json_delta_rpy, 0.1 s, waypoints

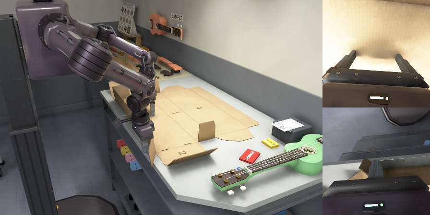R 310 -346 58, 8 0 -100, 1 100 0, 0. L 492 76 15, 0 0 -100, 1 100 0, 109. Base. Camera -23 -1274 683, 37 83 -41, 91 -41 -2

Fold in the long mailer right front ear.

{"right": {"position": {"x": 25.4, "y": -22.2, "z": -15.9}, "rotation": {"roll": 0.1, "pitch": -0.1, "yaw": 0.0}}, "left": {"position": {"x": 0.5, "y": 1.8, "z": -7.9}, "rotation": {"roll": -0.1, "pitch": -0.4, "yaw": 0.1}}, "base": {"forward": -0.8, "left": 0.0, "turn_left": 0.0}}
